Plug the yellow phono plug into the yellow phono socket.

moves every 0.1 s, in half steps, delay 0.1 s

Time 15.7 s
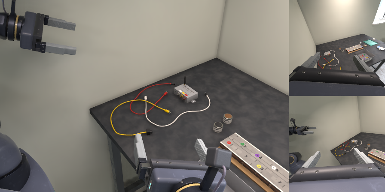C537 R509595338485518597596524510110e456538267 L451578419592532523519515403110e329556367

hold
L505506502497502504500
L515518506491504509493
L527534508485508515500
L536544512481512520488
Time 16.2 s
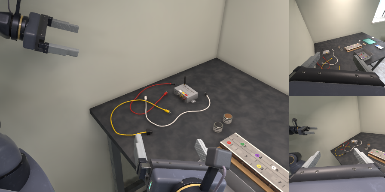C537 R509595338485518597596524510110e456538267 L454582420590539518515511402103e333552371

R498498501 L544552512476514523500
L544554514475514525495
L544554514475516525500
L544554512475516525494
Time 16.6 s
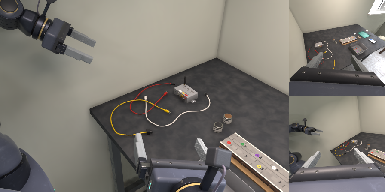C537 R509595338485518597596524510110e456538267 L463593423582557500504495400093e349542386

L546556513477516524500
L549560519478518526493
L497498499500500500500
L497500499
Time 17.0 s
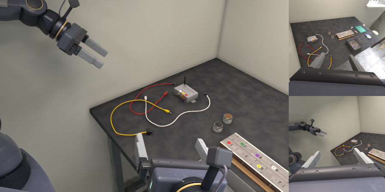C537 R509595338485518597596524510110e456538267 L468598424578563491499487401080e357539393

hold
hold
hold
L489494476503496496496
L480492452505492493492
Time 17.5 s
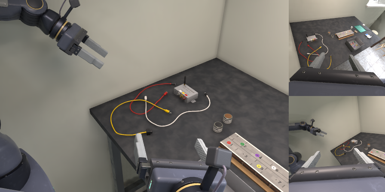C537 R509595338485518597596525510110e456538267 L468598424577563492500487401080e355539392

L478492423507490487500
L485496408507488484488
L502502401506490485500
L519510403505494484495
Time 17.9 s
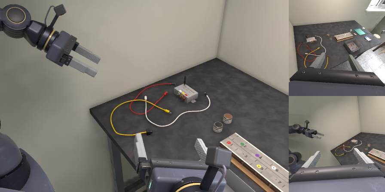C537 R509595338485518597596524510110e456538267 L464597407583555501507492401068e344544381

L534520404505496481500
L541526409504496479496
L541526409501500477500
L534522405498504476496e580470574
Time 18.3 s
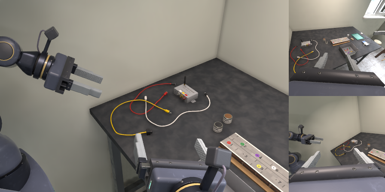C537 R509595338485518597596524510110e456538267 L472602387590543506509494401060e351540382

L520512404495508482500e583478591
L507506398492512486496e592488600
L495496393488518491500e586498589
L483488391484522493496e589504583
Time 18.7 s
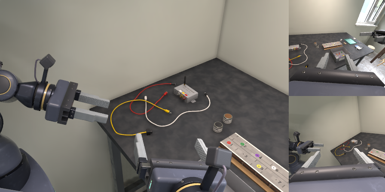C537 R509595338485518597596524510110e456538267 L475604366595532498502490401052e369537401

L470484396480522493500e585506563
L497498506500500500500
R494496501
hold
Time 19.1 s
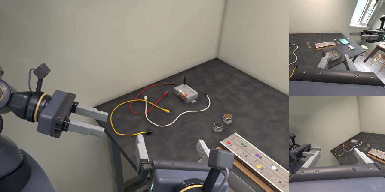C537 R509595338485518597596525510110e456538267 L475604359595531493497487401048e371537403

hold
hold
hold
L494496501
R495498503 L491490496503502496500
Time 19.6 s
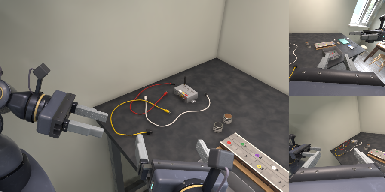C537 R509595338485518597596525510110e455538267 L475604359595531493497487401048e371537402

L490484490503504494500
L490476485505504488500
L487470477506504485500e504500500
L486470471507508484500e502498495
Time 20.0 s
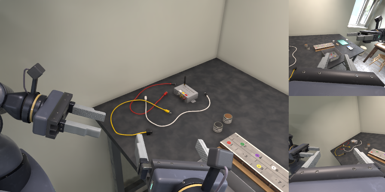C537 R509595338485518597596524511110e456538267 L473600356596526492494490401048e370537402

L486468467509508483500e497498490
L481466458508508482500e495498491
R497498499 L479466459508508482500e496498489
L480472463507508484500e497498490
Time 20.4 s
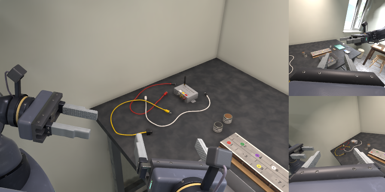C537 R509595338485518597596525510110e456538267 L470594349598515488488497401048e369537399

L479476466507510484500e497498490
R498500501 L481480469507508487500e500498491
L484484475504506491500e501498493
L489490483503504494500e500498496
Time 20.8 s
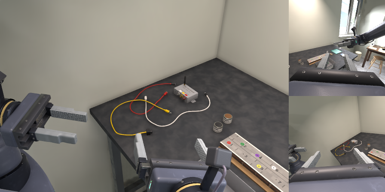C537 R509595338485518597596524510110e456538267 L466589342598506482482504402048e369536397

L492494490e501500497
Le502500499
hold
hold
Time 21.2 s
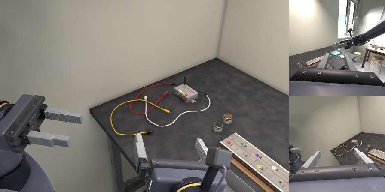C537 R509595338485518597596524510110e456538267 L465588340598504481481505402048e369536397

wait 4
L496498500
hold
L498500501
hold
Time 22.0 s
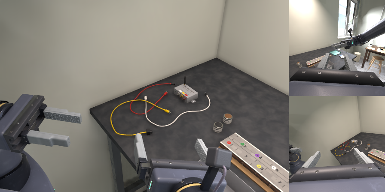C537 R509595338485518597596525510110e456538267 L465588340598504481481505402048e369536398

hold
hold
L497498504
L498498508497498499500
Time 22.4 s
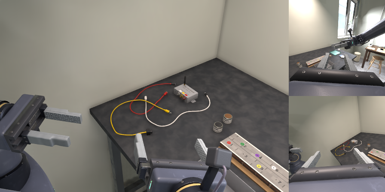C537 R509595338485518597596524510110e456538267 L465588340598504481481505402048e369536398

L498498513497494499500
L499498514497492499500
L499496519498492501500e499504510
L499500523497490502500e502504515
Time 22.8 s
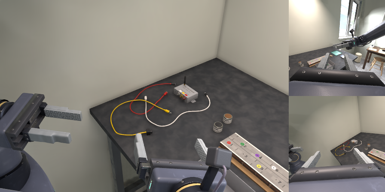C537 R509595338485518597596524510110e456538267 L465588343599503485485503401048e369537400

L497502524497488504500e506504515
L499506530497486504500e507502512
L496510530497486506500e507502512
L497514531498484508500e509502511
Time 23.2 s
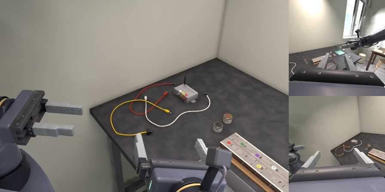C537 R509595338485518597596524510110e456538267 L465589348600506494494501400048e371537403

L496518530500486509500e513500511
L496522534501484511500e517500509
L492526532502484512500e517498506
L491530530505484513500e518498504
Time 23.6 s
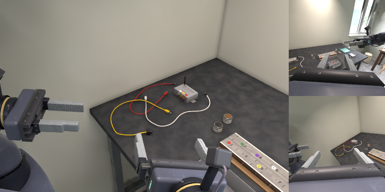C537 R509595338485518597596524510110e456538267 L465593355599513505505501400048e374537405

L491530530508484514500e521498500
L489530529508484514500e520496498
L488530527508484514500e520496496
L487528526510486513500e519496494
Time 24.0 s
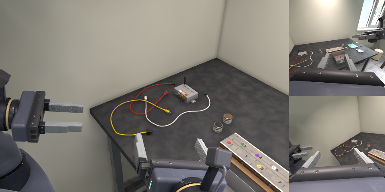C537 R509595338485518597596524510110e456538267 L463600361596523517516507401048e378537404

L488526523510488513500e517496493
L487524521510488513500e514496492
L487520518509490511500e511496491
L488516516509492509500e510496490
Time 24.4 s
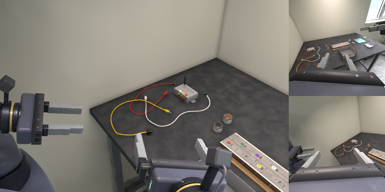C537 R509595338485518597596525510110e456538267 L460605366591530527524515404048e381536403

L489512513507494508500e508498493
L491510509506494506500e506498494
L493506508e504498495
Le503498496
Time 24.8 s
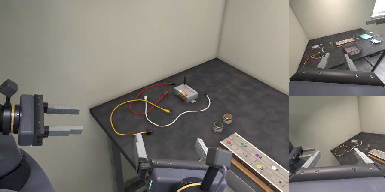C537 R509595338485518597596525510110e456538267 L459608369588533533527521406048e383536401

hold
hold
hold
L500500500499500503500
L505506497498500505500
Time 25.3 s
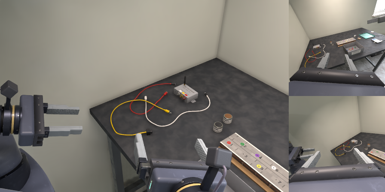C537 R509595338485518597596525510110e456538267 L459608369588533533527522406048e382535401

L512512493495500507500
L521520488491500512500
L530526484486500517500
L538532481484500520500e528500493
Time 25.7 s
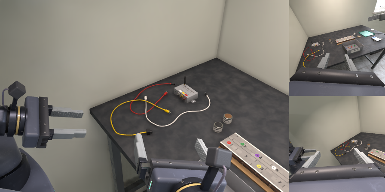C537 R509595338485518597596524510110e456538267 L462612367585541531526519405048e388535401

L547536481480500522500e530500492
L557538482476500523500e538502495
L570542486473500522500e548502496
L580544492470502521500e554504495
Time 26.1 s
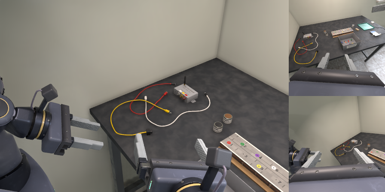C537 R509595338485518597596524510110e456538267 L474620363577559524524508403048e396536399

L593544503469502519500e558508498
L602544519471500514500e564512499
L610544537473500508500e566518500
R497498499 L617544559474502503500e570522502
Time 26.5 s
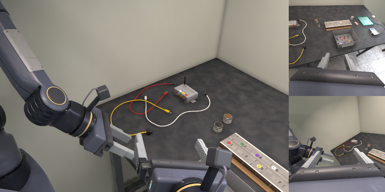C537 R509595338485518597596525510110e456538267 L495630365569572510524491403048e410538398

L616544582477502499500e569526505
L610544604484502495500e571532504
L603544624489504492500e572536506
L589544640496508489500e571542509
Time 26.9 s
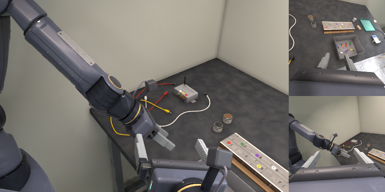C537 R509595338485518597596525510110e456538267 L519640383569573498522477405048e426545399

L575538653502512487500e570546511
L557534656507516487500e566550512
L538532655513520490500e564556512
L519530641516522491500e557558516
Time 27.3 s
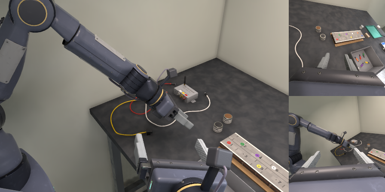C537 R509595338485518597596525510110e456538267 L534649415574567492511477403048e440555402

L503526629518526495500e554560518
L489526616520530498500e551562518
L479524598522534502500e545562516
L472522577521536504500e540560514
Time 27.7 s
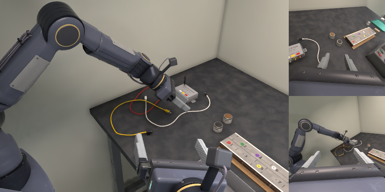C537 R509595338485518597596525510110e456538267 L534655441573567486490491401048e450568405

L465522561517536506500e535560513
L463520545515534510500e529556511
L462520535511534512500e525554511
L464518522510530513500e522548511
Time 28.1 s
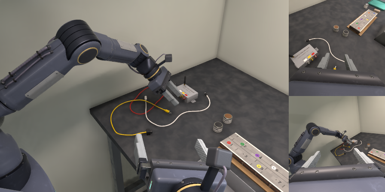C537 R509595338485518597596525510110e455538267 L528660454563574477464501407048e457580408

L465516515508528514500e518544508
L466514509505526513500e513538507
L472512507503520510500e510532510
L478510505502514508500e507524508
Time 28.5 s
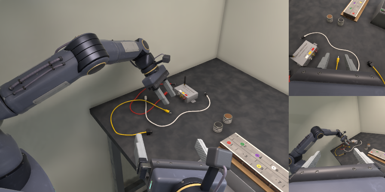C537 R509595338485518597596525510110e455538267 L521663457550581469446501416048e460588409

L485504502501510506500e505516504
L491500500502506503500e504510503
hold
L497500499
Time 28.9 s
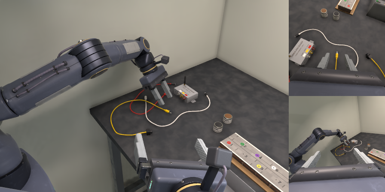C537 R509595338485518597596525510110e456538267 L518664457545583467440500420048e461590410

hold
hold
L501516497500500500485
L502532495500500500474
L502538495
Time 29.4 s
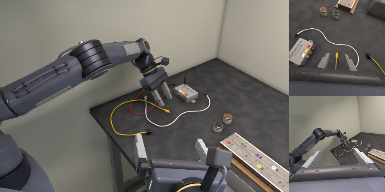C537 R509595338485518597596525510110e456538267 L519668457545583467440500420048e461591410

L500530496499500498500
L501526497
L501520497
L501516497
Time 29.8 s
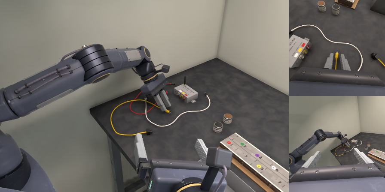C537 R509595338485518597596525510110e456538267 L519674456545583467440500420022e462594411

L501514497
L499508498
hold
hold
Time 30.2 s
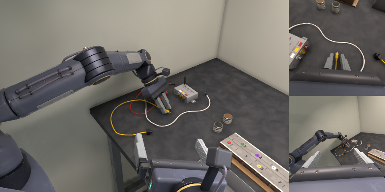C537 R509595338485518597596525510110e456538267 L519676456545583467440500420022e462595411

L500498500500500500478
hold
L497500499
hold
hold
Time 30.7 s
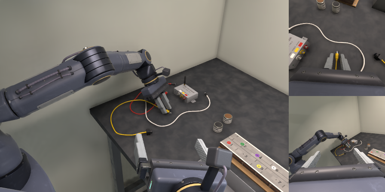C537 R509595338485518597596525510110e456538267 L519676456545583467441500420010e462595411

hold
hold
hold
L498482501500494500500
L502468503500488500500e501484486
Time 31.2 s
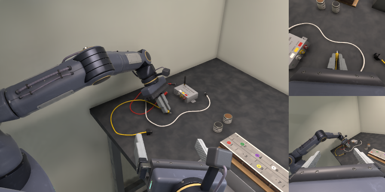C537 R509595338485518597596525510110e456538267 L519676456545583467441500419010e462595410

L504472507500478500500e503484480
L506490510500472500500e504490482
L508498514499466498500e505492484
L509500516500462500500
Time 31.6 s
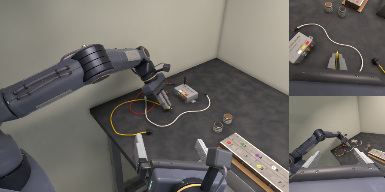C537 R509595338485518597596525510110e455538267 L521672457550583475455500411010e462592406

L509500516500462500500
L507498517500462500500
L507498517500462500500
L507500517500462500500e509502470
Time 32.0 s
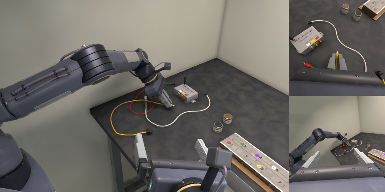C537 R509595338485518597596525510110e456538267 L523672461555583489482499402010e463589402

L507500517502462499500
L505498518503462501500
L505498518500460500500
L504500516500462500500
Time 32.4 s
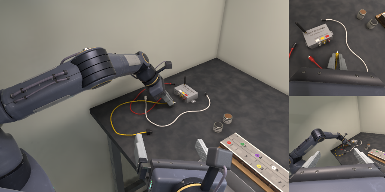C537 R509595338485518597596525510110e456538267 L525672465556583506510500401010e465590396

L504500516500462500500
L504498516501462502500e511518471
L504498516500464500500e511522471
L503500514502470499500
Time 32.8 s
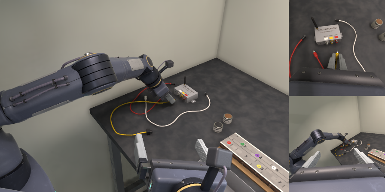C537 R509595338485518597596525510110e456538267 L526672468552583521538500407010e467593390

L505500513502476499500
L509500511500480500500
L511502512500486500500
L511504512500492500500
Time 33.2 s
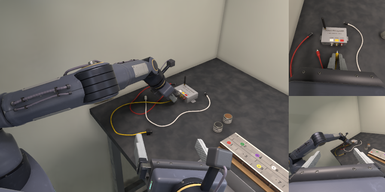C537 R509595338485518597596525510110e456538267 L528673471548583530553500415010e468596388

L508502510
L505498504
L501498502
hold
